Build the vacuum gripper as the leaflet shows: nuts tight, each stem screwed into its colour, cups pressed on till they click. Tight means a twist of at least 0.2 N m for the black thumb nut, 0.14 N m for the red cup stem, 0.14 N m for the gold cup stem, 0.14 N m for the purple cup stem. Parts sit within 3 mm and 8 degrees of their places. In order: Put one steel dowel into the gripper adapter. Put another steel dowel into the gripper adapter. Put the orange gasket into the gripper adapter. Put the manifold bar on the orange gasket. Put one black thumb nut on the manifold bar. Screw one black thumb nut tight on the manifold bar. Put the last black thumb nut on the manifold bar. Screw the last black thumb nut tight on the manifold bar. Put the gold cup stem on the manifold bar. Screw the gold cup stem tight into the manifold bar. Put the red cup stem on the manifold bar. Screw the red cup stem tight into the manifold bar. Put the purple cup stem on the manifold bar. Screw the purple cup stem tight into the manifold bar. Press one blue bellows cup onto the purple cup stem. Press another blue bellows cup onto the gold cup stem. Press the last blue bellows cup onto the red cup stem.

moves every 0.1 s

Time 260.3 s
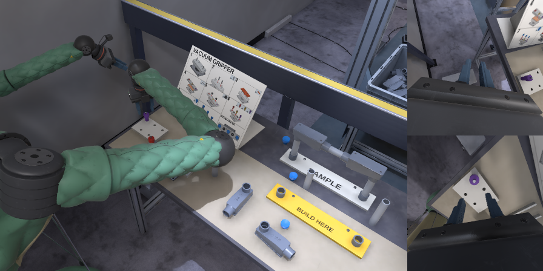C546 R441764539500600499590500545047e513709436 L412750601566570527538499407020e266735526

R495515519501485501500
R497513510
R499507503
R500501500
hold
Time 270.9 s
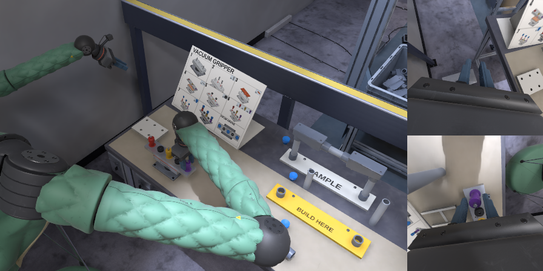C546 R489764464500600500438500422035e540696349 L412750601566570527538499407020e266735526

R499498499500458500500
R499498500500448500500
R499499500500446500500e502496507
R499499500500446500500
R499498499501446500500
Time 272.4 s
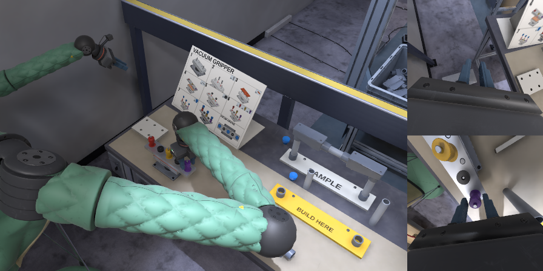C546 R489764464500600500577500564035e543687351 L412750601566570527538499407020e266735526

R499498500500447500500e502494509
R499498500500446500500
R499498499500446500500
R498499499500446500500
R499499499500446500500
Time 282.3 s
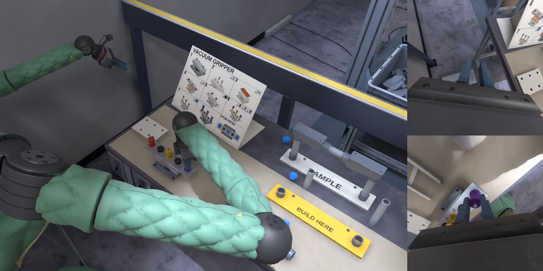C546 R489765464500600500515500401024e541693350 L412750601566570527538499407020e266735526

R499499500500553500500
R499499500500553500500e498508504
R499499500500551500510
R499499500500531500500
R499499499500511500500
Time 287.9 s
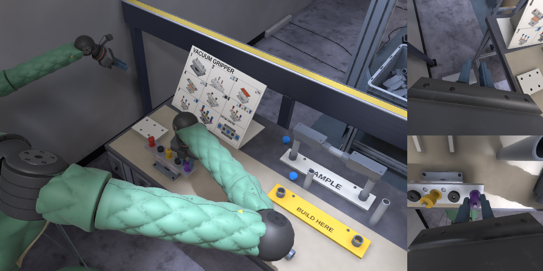C546 R489765464500600500585500447024e542690351 L412750601566570527538499407020e266735526

R499498500500554500500
R499498500500552500500
R499498500500545500500
R499498500500536500500
R499498500500532500500
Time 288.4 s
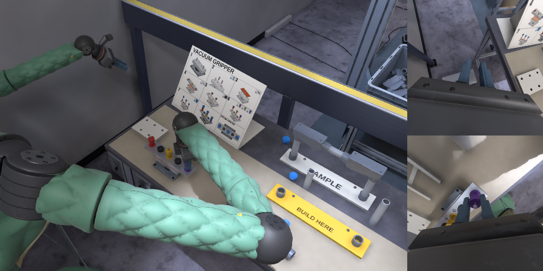C546 R489765464500600500525500403024e541693350 L412750601566570527538499407020e266735526

R499498500500529500500
R499498500500519500500
hold
hold
hold
R498498500500500500510
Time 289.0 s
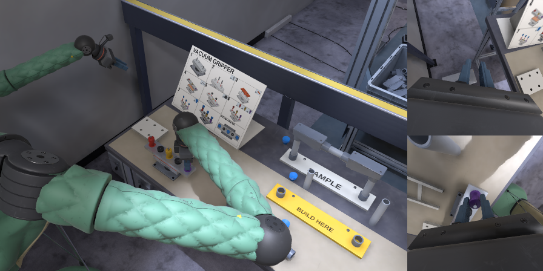C546 R489765464500600500498500400024e541694350 L412750601566570527538499407020e266735526

hold
hold
hold
hold
hold
hold
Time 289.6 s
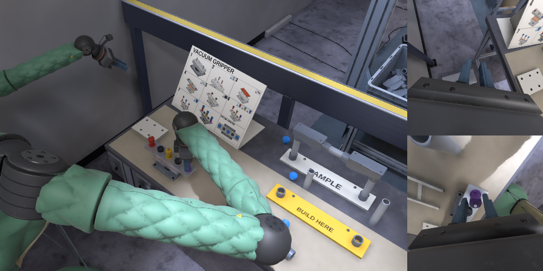C546 R489765464500600500498500400034e541694350 L412750601566570527538499407020e266735526

R499489499e501497505
R500478499500500499500e503491505
R504467497500499497500
R511461496500497494522
R531464500500496491500
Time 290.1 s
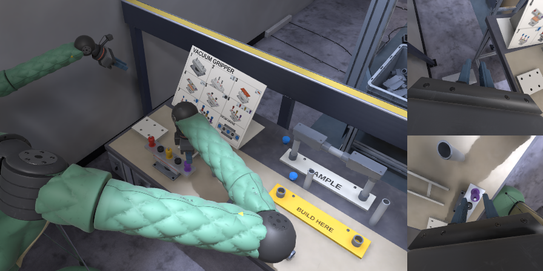C546 R493751463506600500501500400046e542688349 L412750601566570527538499407020e266735526

R550472506500495489500
R560483513500495489500
R563493520500494488500
R564500524501494487500
R561503527502494488500e501502517
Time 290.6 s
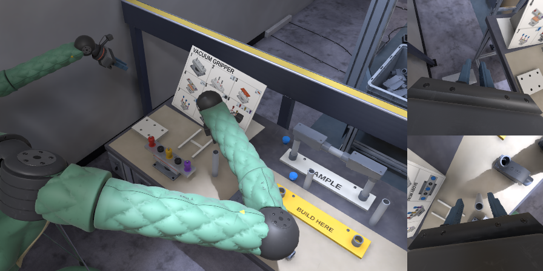C546 R526746473526596503511500401056e543684348 L412750601566570527538499407020e266736526

R559506529502495488500e501504521
R558508530502495487500e501506523
R558511531502494487500
R556512533503494488500
R554515533503494488500
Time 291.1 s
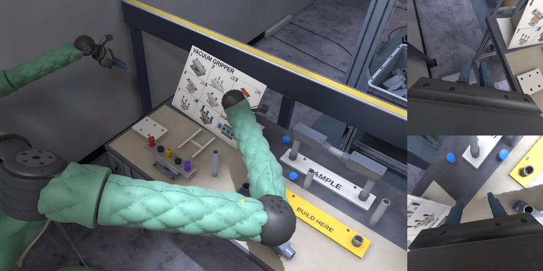C546 R558752490545589510521500402056e543686358 L412750601566570527538499407020e266735526

R554517534503494487500
R551519534503494487500e496515533
R548521533504494488500e496513535
R542521530504495489500
R535522526504495490500
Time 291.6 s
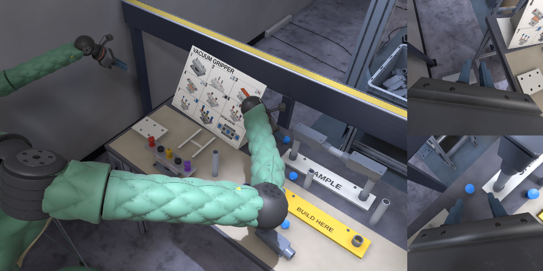C546 R584764507560577519530500405056e542692371 L412750601566570527538499407020e266735526

R526523521503496493500
R520523516502497494500
R513521511
R505518506
R500510502
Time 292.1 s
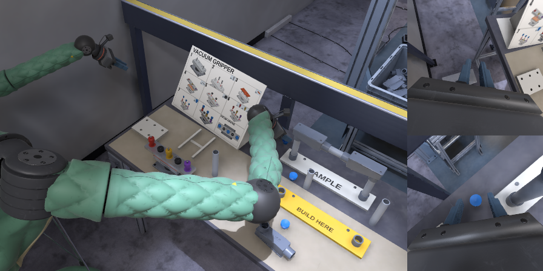C546 R592775513565573522533499406056e539699379 L412750601566570527538499407020e266735526

hold
R498498500
hold
hold
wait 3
R504505502500500500487
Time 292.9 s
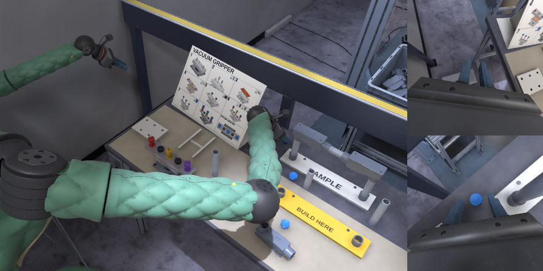C546 R592775514565573523534500406056e539699380 L412750601566570527538499407020e266735526

R509512503
R507516503
R503514501
R499509500
R498503498
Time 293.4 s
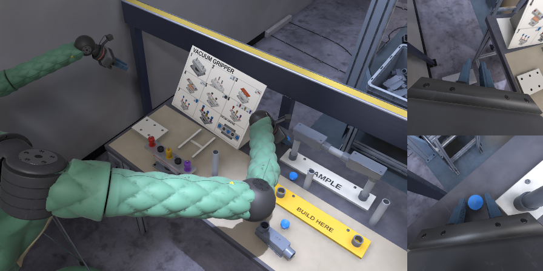C546 R595783515565573523534500406043e537703383 L412750601566570527538499407020e266735526

hold
R499498499
R499498500501500500460
R499498500501500500460
R499498500500500500460
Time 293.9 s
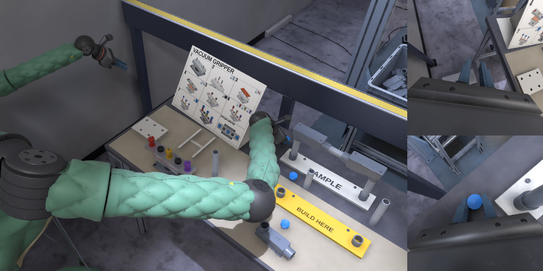C546 R595783515565573523534500406030e537703383 L412750601566570527538499407020e266735526

R499497500500500500469
hold
hold
hold
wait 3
R496489498500498499500
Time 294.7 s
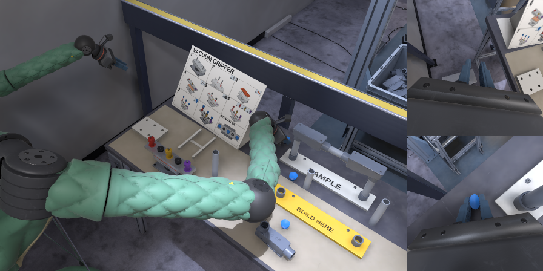C546 R595783515564573523534500406020e537703383 L412750601566570527538499407020e266735526

R491480497500496499500e503492498
R484473493500493500500
R475471489500490500500
R465467484500487500500
R458466482500485501500
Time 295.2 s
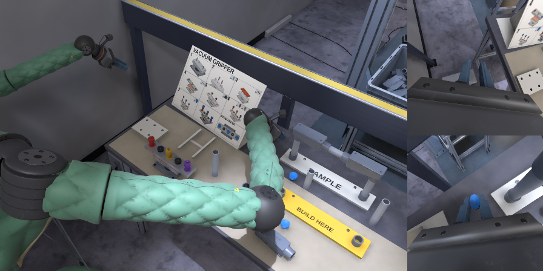C546 R585771510561572533547500412020e541695370 L412750601566570527538499407020e266735526

R453465480500484501500
R449467479500484500500e504481468
R447469477500484500500e503480469
R447470476500483500500
R446473476499483501500
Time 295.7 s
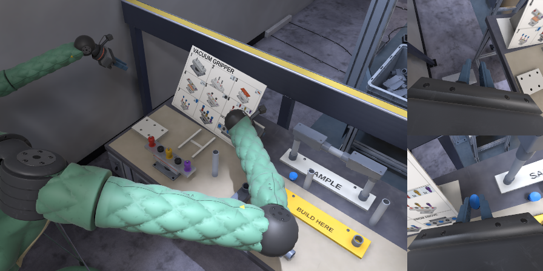C546 R559754499549572549571500430020e543684349 L412750601566570527538499407020e266735526

R445474476499483501500
R443477475500483501500
R442479474500483500500
R441481473500483500500
R442484474500483501500e497486478
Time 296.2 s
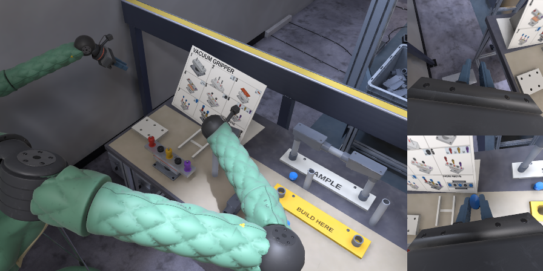C546 R529743485532573561589500454020e541676331 L412750601566570527538499407020e266735526

R440489473500483501500
R440494473500483500500
R441502473500483500500
R444509474500484500500
R454519479499487501500
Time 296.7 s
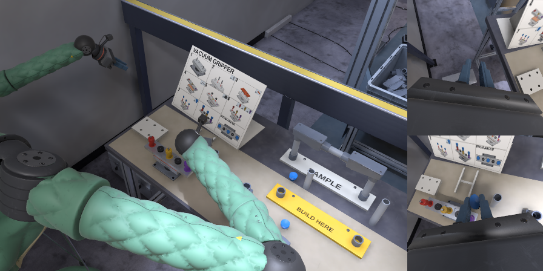C546 R498742471512572568599500483020e539672320 L412750601566570527538499407020e266736526

R468525485499491501500
R481525491500494500500
R491519496
R496510498
R498502499
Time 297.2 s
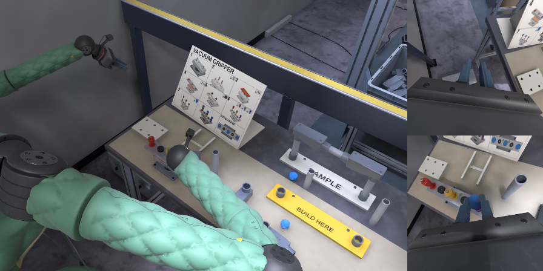C546 R489753466505573568600500492023e538675320 L412750601566570527538499407020e267736526

hold
hold
hold
hold
hold
hold
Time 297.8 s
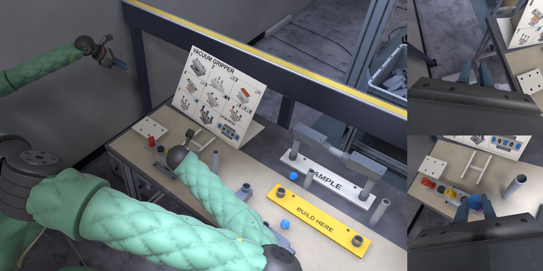C546 R489753466505573568600500492029e538675320 L412750601566570527538499407020e267736526

R498499499
R499501499
R499502499
R499503500
R498503500
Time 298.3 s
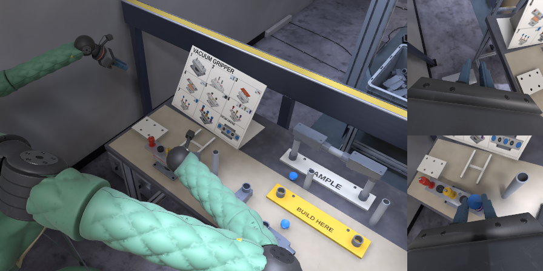C546 R489754466506573568600500492030e538675320 L412750601566570527538499407020e267736526

R498503499
R498504499
R499505499
R499505500
R499503500
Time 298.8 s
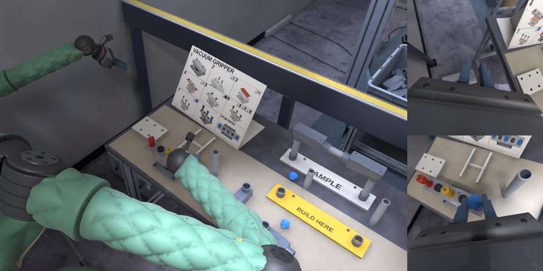C546 R489757466505572569600500492030e538676321 L412750601566570527538499407020e267736526

R499503500
hold
hold
R499499500
R499497500e502499506
R499496500
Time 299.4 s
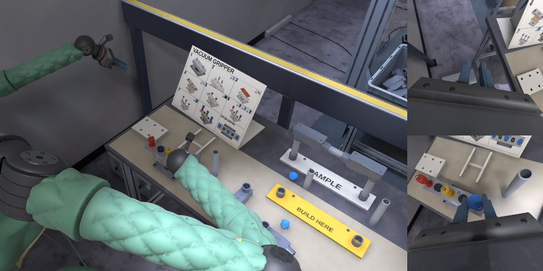C546 R489757466505573568600500492030e538676321 L412750601566570527538499407020e267736526

hold
hold
hold
R499497500500500500512
R499498500
hold
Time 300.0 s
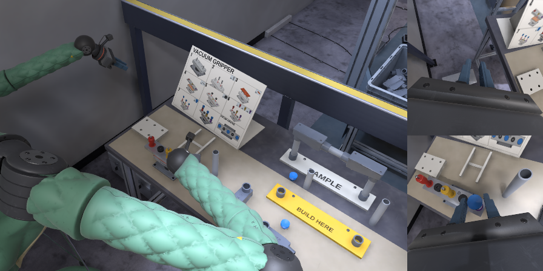C546 R489757466505573568600500492042e539675321 L412750601566570527538499407020e266735526

hold
hold
hold
R498489500
R500479500500501500500
R507467499500504500500
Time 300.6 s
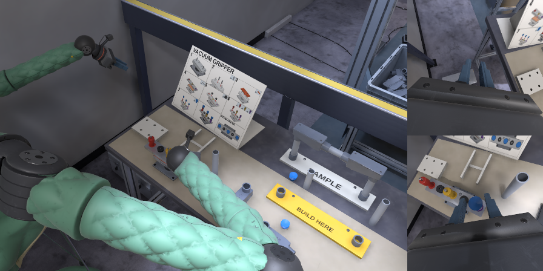C546 R490753466506573568600500492042e538674320 L412750601566570527538499407020e267735526

R517463499500507500514
R534467499500510500500
R550477499500511500500
R559490498500511500500
R561500498500511500500
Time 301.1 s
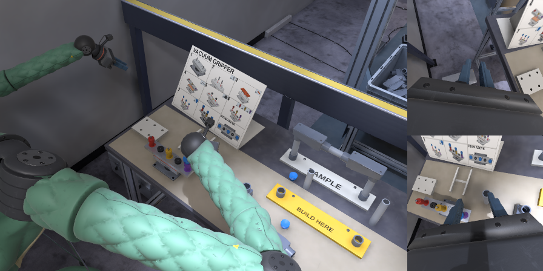C546 R510739466517573566597501475056e536667313 L412750601566570527538499407020e267735526

R563508498500512499500
R561513498500512499500
R560517498500512500500
R558520498500512500500
R558522497500513499500
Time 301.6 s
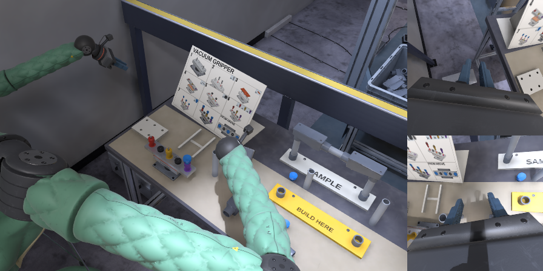C546 R544748465530574561589501454056e536667312 L412750601566570527538499407020e266735526

R556523497499512499500e506510516
R556526497499512500500e507510520
R555526498500512500500
R553528498500512499500
R552529497500512499500
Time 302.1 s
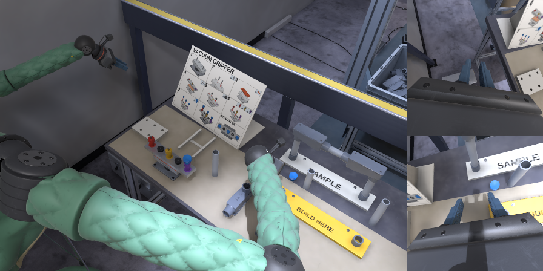C546 R571761464542574553578501438056e538672319 L412750601566570527538499407020e266736526

R543527498500509500500
R534523498500507500500
R522518498
R513513499
R504506500
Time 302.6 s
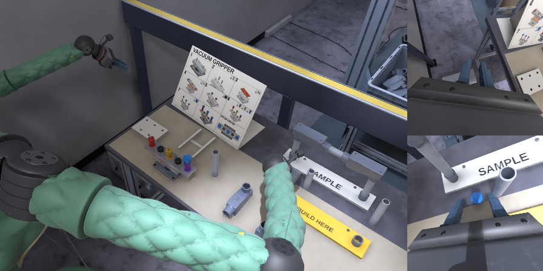C546 R591774464548574547570501428056e540678326 L412750601566570527538499407020e266735526

hold
hold
R499498499
hold
hold
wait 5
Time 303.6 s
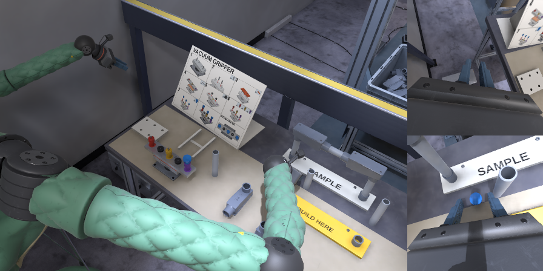C546 R592775464548574547570501428056e540678326 L412750601566570527538499407020e266736526

R503505504500500499486
R507512509
R505516508
R502515503
R500509499
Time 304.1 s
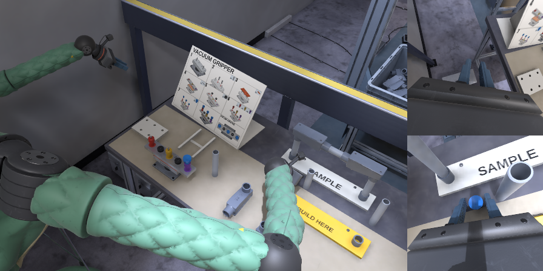C546 R594782466548574547570500428042e540682331 L412750601566570527538499407020e266736526

R498502499500500500500
hold
hold
R499499500500500500460
R499499500500500500460
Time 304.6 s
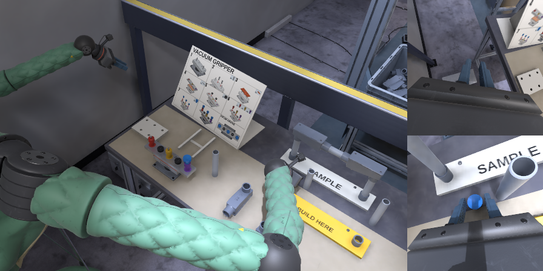C546 R594783466548574547570500429042e540683331 L412750601566570527538499407020e266736526

R499498500500500500460
R498498499500500500490
R498498499500500500490
R499498500500500500490
R499498500500500500490
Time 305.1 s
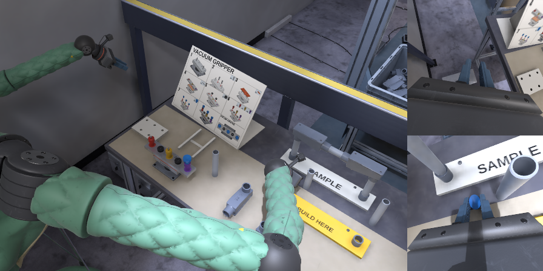C546 R594783466548574547570500429022e540683331 L412750601566570527538499407020e266735526

R499498500500500500490
R499498499500500500490
R499498499500500500490
hold
hold
R494488500500499499500
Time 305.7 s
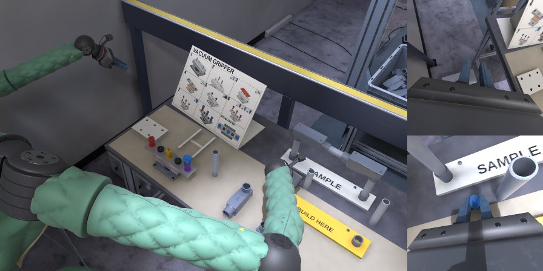C546 R594783466548574547570500429020e540682331 L412750601566570527538499407020e266736526

R487477501500497499500e501491498
R473466504500494500500
R459461506500491500500
R448460507500490500500
R445462507500490500500
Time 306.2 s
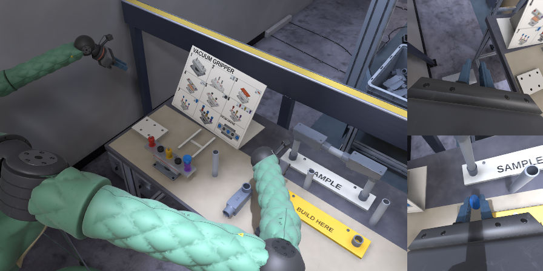C546 R575765469542574553579499439020e540675324 L412750601566570527538499407020e266735526

R443465508500489501500
R441466508500489501500
R440467508500489500500
R439468508500489500500e501496503
R437470508500489500500e502497505
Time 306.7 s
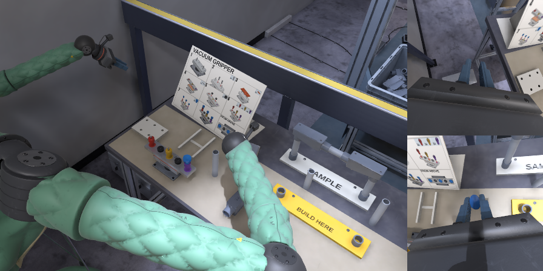C546 R544748473531574560589499455020e539670319 L412750601566570527538499407020e266736526

R437473508500489501500e503498508
R435475508500489501500
R434477509500489500500
R433481508500489500500
R435485508500489500500
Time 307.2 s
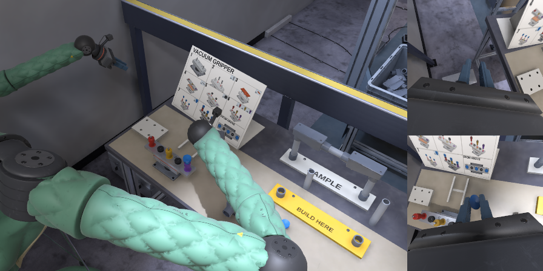C546 R510737477518574565596500474020e540671323 L412750601566570527538499407020e266735526

R433489508500489500500
R433497508500490500500e507516535
R433508508500489500500e507520538
R438518507500489500500e505524538
R453527505500492501500e502525532
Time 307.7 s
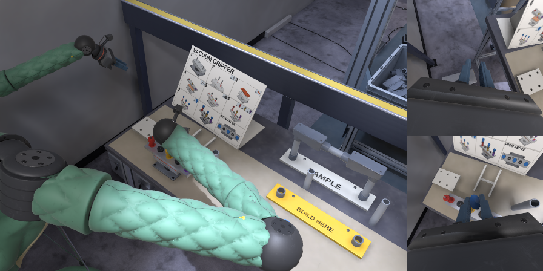C546 R479740481507574567600499491020e543679339 L412750601566570527538499407020e267736526

R467533503500494501500
R482529501500496500500
R492521499
R498510499
hold
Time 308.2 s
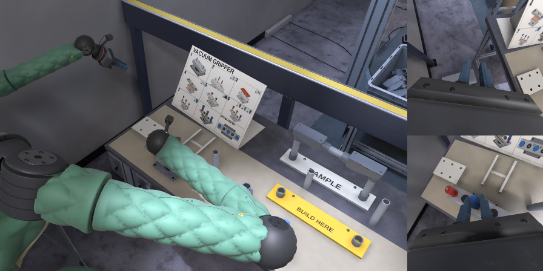C546 R470753482502574567600500497020e542688345 L412750601566570527538499407020e266735526

R499499500
hold
hold
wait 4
R499499499
R499500499
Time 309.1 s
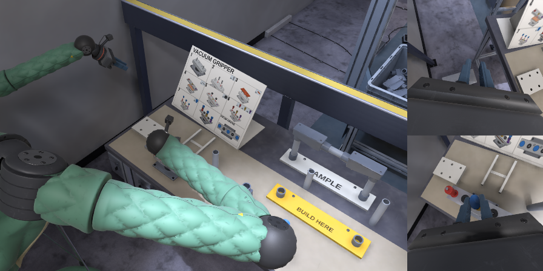C546 R470753482502574567600500497020e542688345 L412750601566570527538499407020e266735526

R499502499
R499503499
R499503500
R499503500
R499505500
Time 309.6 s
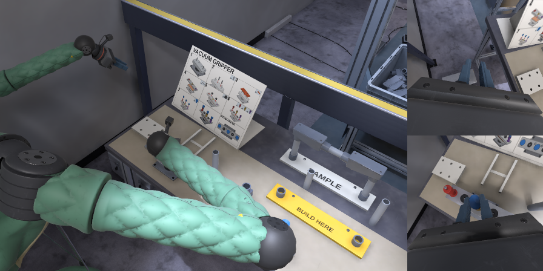C546 R470755482502574567600500497021e542688345 L412750601566570527538499407020e266735526

R499507499
R499509499499500500490
R499499500500500500490
R499496500500500500490
R499495499500500500490
